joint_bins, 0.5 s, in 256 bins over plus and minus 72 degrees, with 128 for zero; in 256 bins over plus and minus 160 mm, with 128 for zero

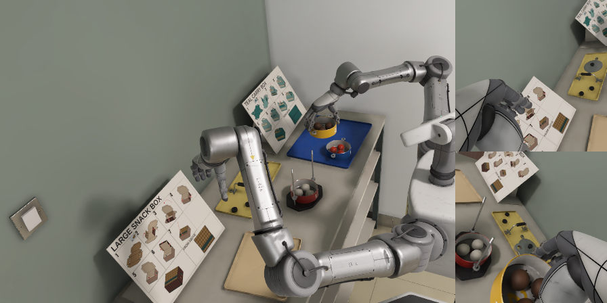R joints 90 102 -66 129 106 -60 18, 522 -336 1044, 0 -1 -100, 84 55 -1, 104, tips 9 -9 133, 26 113 134, 6 115 134, -11 112 131. L joints 95 76 -37 90 102 -99 14, 603 349 1251, 0 0 -100, -87 50 0, 104, tips 9 10 133, 25 -112 135, 7 -113 135, -11 -113 131. Torso joints 560. Base. Camera 27 1085 1995, 47 -68 -56, -87 -48 -15

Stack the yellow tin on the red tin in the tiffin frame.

140 102 127 134 109 120 170 225 127 129 128 128 128 128 128 128 128 128 128 128 128 128 128 128 128 128 128 255 128 128 128 128 128 128 128 128 128 128 128 128 128 128 128 128
